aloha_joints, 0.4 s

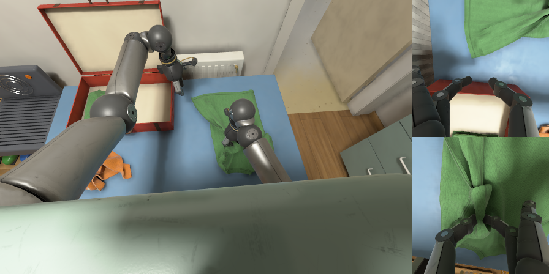R joints -2 6 -22 110 13 -106 77, 422 -147 32, 1 -2 -100, 38 -92 2, 2, tips 0 -12 144, 23 84 143, 0 8 145, -23 85 142. L joints 54 -8 6 37 -83 -90 85, 656 54 120, 0 -17 -99, -100 0 0, 30, tips 0 25 145, 23 -103 129, 0 -23 146, -23 -103 129. Torso joints 749. Base. Head -5 64. Camera 117 -5 734, 44 -4 -90, -8 -100 0
[0.940, -0.140, 0.109, 0.643, -1.441, -1.570, 1.486, 0.24, 0.000, 0.025, 0.145, 0.023, -0.103, 0.129, 0.000, -0.023, 0.146, -0.023, -0.103, 0.129, -0.034, 0.112, -0.380, 1.923, 0.233, -1.857, 1.342, 0.02, 0.000, -0.012, 0.144, 0.023, 0.084, 0.143, 0.000, 0.008, 0.145, -0.023, 0.085, 0.142, 0.749, 0.000, 0.000, 0.000, -0.083, 1.115]

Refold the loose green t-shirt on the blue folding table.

[0.941, -0.140, 0.109, 0.641, -1.440, -1.570, 1.485, 0.24, 0.000, 0.025, 0.145, 0.023, -0.103, 0.129, 0.000, -0.024, 0.146, -0.023, -0.103, 0.129, -0.034, 0.112, -0.381, 1.924, 0.233, -1.857, 1.342, 0.21, 0.000, -0.027, 0.145, 0.023, 0.097, 0.133, 0.000, 0.025, 0.147, -0.023, 0.101, 0.131, 0.749, 0.000, 0.000, 0.000, -0.083, 1.115]
